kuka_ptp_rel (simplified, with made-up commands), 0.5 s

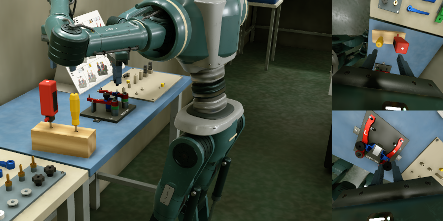R joints 87 23 -102 108 -97 78 -149, 381 -39 112, -1 0 -100, 82 -57 0, 23. L joints 104 84 -87 131 -78 102 -32, 312 330 274, 0 0 -100, 99 17 0, 56. Torso joints 487. Base. Camera -663 1384 734, 46 -80 -39, -86 -52 4

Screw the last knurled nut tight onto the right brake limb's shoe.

R: PTP_REL {A1 -0.69, A2 -0.42, A3 -0.41, A4 -0.49, A5 -0.69, A6 -0.60, A7 -0.37}
R: GRIP(0.2)
L: PTP_REL {A1 -0.01, A2 0.07, A3 -0.01, A4 -0.01, A5 -0.02, A6 -0.02, A7 -0.07}
